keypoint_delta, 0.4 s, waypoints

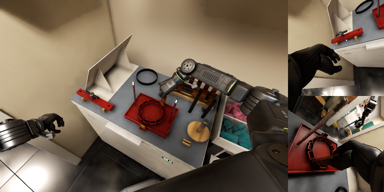R 110 563 437, -15 97 19, -85 -2 -52, 9, tips 13 26 104, 20 49 105, 6 48 106, -8 36 47, -18 35 43. L -363 527 232, 0 100 0, 11 0 -99, 14, tips 12 -26 104, 20 -53 105, 6 -53 106, -9 -33 56, -18 -33 50. Base. Head -17 52. Camera 720, 0 79 61, 100 0 0

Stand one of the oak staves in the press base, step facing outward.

R500506501491501495507501504t500513496i499494498m499493497r500499500l500500500 L500500500500500496499500505t500501501m500500500r500500500l500500500 B500500500 E501500
